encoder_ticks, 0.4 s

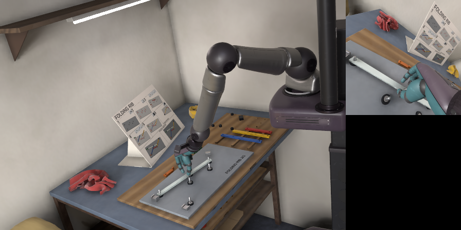R joints -58 71 -29 102 58 -8 13, 509 202 816, 1 2 -100, 94 -34 0, 9, tips 15 30 124, 15 64 126, 6 44 74, -10 41 66, -21 39 59. Torso joints 797. Base. Camera -252 1378 1661, 50 -77 -38, -86 -47 -18
1386,2850,1713,3204,2707,1960,2195,9,15,30,124,15,64,126,6,44,74,-10,41,66,-21,39,59,797,0,0,2048

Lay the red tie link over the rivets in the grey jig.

1407,2809,1688,3326,2764,1956,2247,9,15,30,124,15,64,126,6,44,73,-10,41,66,-21,39,59,797,0,0,2048
